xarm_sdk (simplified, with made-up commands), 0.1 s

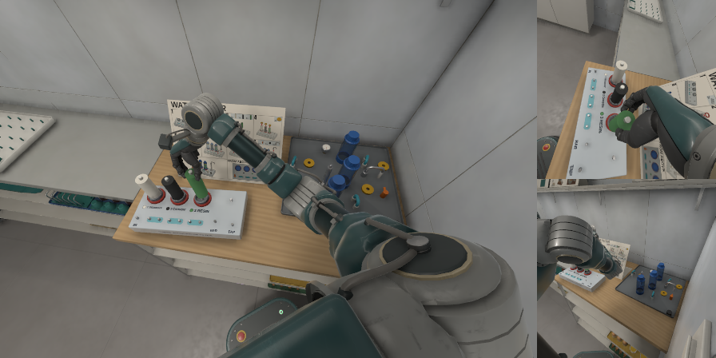R 546 7 211, -31 7 -95, 79 57 -21, 33, tips 16 22 124, 24 68 125, 6 71 125, -10 42 56, -22 42 51. Base. Head -27 56. Camera 118 -34 725, 50 -25 -83, -45 -89 0
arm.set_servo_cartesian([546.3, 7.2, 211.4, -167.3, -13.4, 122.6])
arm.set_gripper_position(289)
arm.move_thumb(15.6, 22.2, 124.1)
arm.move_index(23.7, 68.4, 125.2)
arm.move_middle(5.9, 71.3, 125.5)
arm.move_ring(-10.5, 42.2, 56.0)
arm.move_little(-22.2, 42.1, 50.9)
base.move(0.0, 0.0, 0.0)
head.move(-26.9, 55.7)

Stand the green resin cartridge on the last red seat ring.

arm.set_servo_cartesian([552.7, 16.3, 194.8, -167.8, -13.4, 122.3])
arm.set_gripper_position(157)
arm.move_thumb(16.3, 38.9, 120.6)
arm.move_index(22.5, 59.6, 123.2)
arm.move_middle(6.4, 61.5, 122.4)
arm.move_ring(-10.7, 42.4, 55.9)
arm.move_little(-21.8, 42.1, 50.7)
base.move(0.0, -0.1, 0.0)
head.move(-26.8, 55.7)
